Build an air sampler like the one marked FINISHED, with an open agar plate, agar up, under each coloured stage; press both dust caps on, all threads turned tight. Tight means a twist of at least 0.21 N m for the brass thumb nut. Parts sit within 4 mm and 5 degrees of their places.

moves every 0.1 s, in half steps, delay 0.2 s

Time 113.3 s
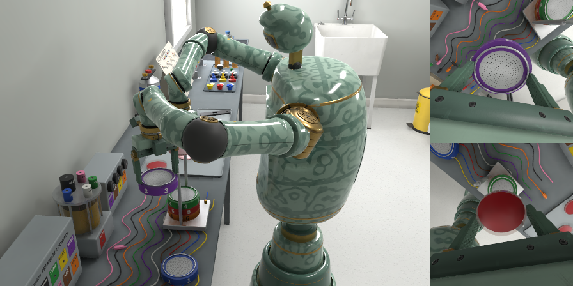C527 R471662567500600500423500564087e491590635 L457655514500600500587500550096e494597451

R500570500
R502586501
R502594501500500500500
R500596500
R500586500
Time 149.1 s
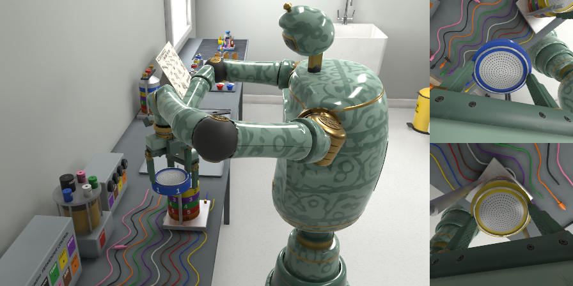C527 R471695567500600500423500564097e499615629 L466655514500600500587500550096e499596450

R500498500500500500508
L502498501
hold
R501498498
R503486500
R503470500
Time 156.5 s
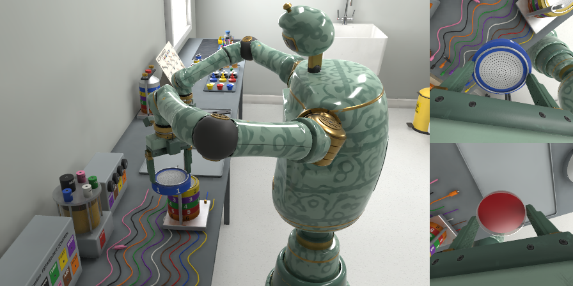C527 R468686649500600500520500598086e532608676 L466655515500600500587500550096e499595450

R505440405498462499500
R505442405500462500500e470464466
R505444405500460500500e468460459
R505448402500458500500
R505458399498460499500
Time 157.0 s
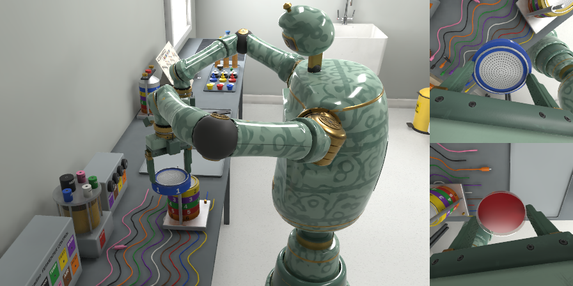C527 R469670624499600500485500599086e526599669 L466655515500600500587500550096e499595450

R505466395498460499500
R505478395500462500500
R506486393500464500500
R506492390500464500500
R505496392499462502500
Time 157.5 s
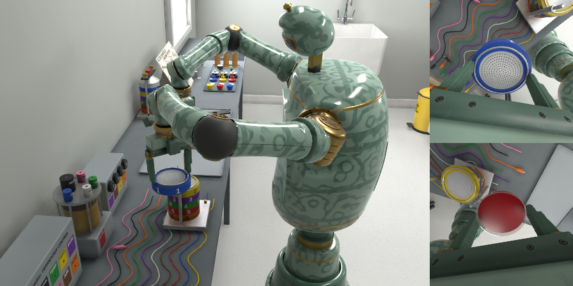C527 R470661597500600500450500587086e515592654 L466655515500600500587500550096e499595450

R506500400497464500500
R505500412497470500500
R503498435499478502500
R503498462500486500500
R502498484
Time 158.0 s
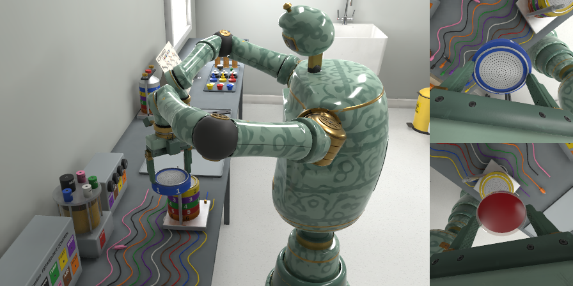C527 R471661570500600500426500567086e505593635 L466655515500600500587500550096e499595450

hold
hold
hold
hold
R501510498
R501520498
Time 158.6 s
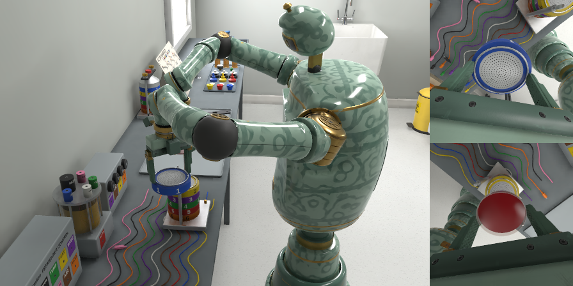C527 R471661567500600500423500564086e504593631 L466655515500600500587500550096e499595450

R500534500
R500548500
R500568500
R500582500
R500582500
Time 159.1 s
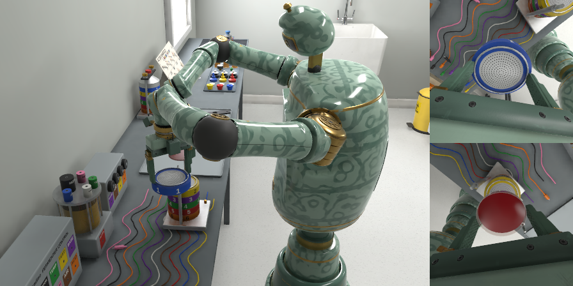C527 R471668567500600500423500564086e502598631 L466655515500600500587500550096e499595450

R500570500499502502500
R502552501
R503530500
R501512498
hold
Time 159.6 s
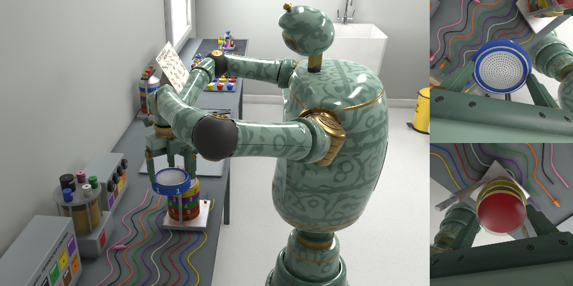C527 R471687567500600499423500564086e500610630 L466655515500600500587500550096e499595450

hold
R502498501
R502500501
R502508501
R503516502
R503520502
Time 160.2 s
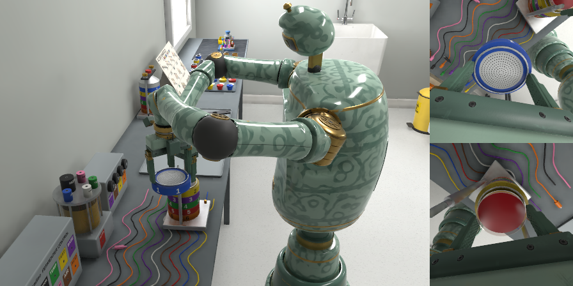C527 R471689567500600499423500564086e500611630 L466655515500600500587500550096e499595450

R502518501
hold
hold
hold
R502500501502500501511
